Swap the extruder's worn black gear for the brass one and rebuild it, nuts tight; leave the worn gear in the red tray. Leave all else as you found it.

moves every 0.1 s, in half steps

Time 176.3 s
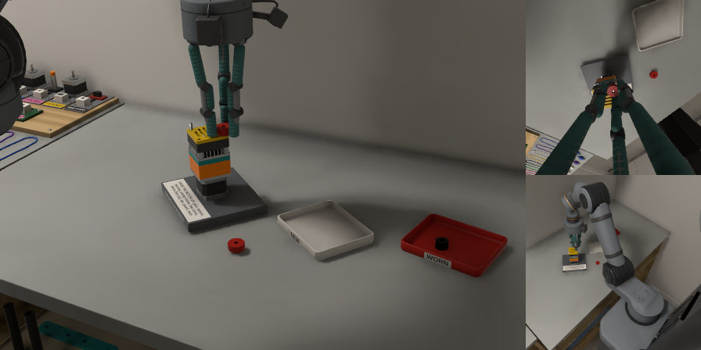C528 R482602484500600500580500440023e450496446

R498500499500406500508
R500500500499390502500
R502500501499390502500
R502500501500388500500
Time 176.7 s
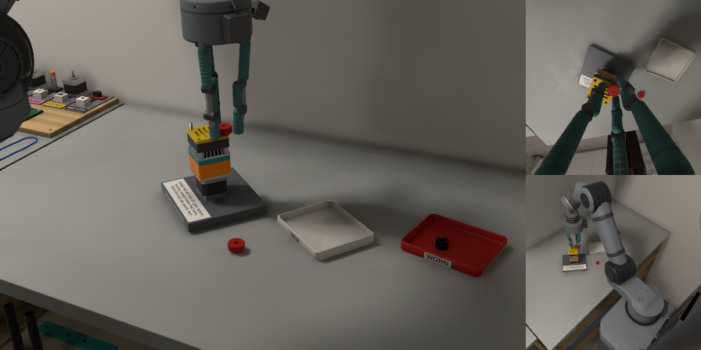C528 R481602484500600500599500511031e452496446

R502500501500388500500
R500500500500390500500
R500500500499390502500
R501500498499388502500
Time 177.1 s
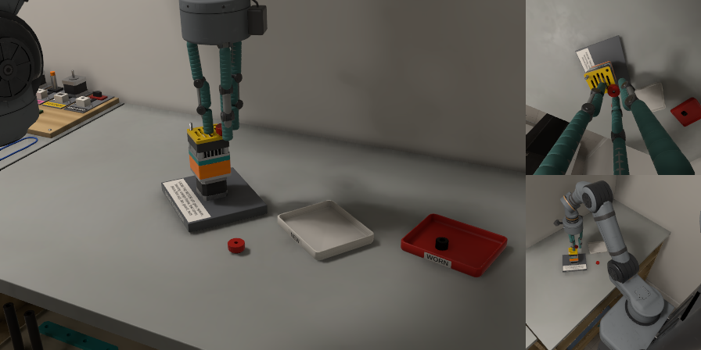C528 R481602484500600500559500581031e453496444

R500500500501388503500
R500500500501390503500
R500500500499390502500
R502500501500390500500
